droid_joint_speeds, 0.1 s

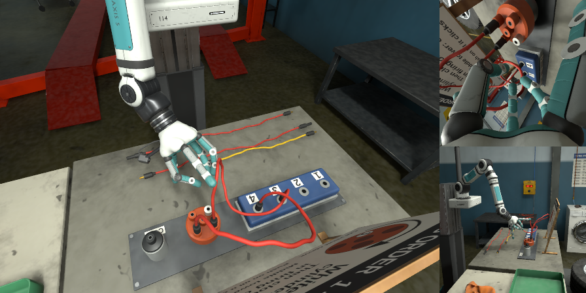R joints 22 51 112 -67 -39 -65, 641 -81 188, 64 36 -67, -45 89 5, 31, tips 0 -23 147, 113 -36 129, 14 19 146, -14 19 146, -109 -35 133. Torso joints 894. Base. Camera 930 -163 637, -61 26 -75, 36 93 2

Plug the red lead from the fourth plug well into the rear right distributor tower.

[-0.33, -0.04, 0.01, 0.72, 0.10, -0.23, 0.81, 0.000, 0.000, 0.000, 0.000, 0.000, 0.000, 0.000, 0.000, 0.000, 0.002, -0.001, 0.009, 0.000, 0.000, 0.000, 0.000, 0.000, 0.000, 0.00]
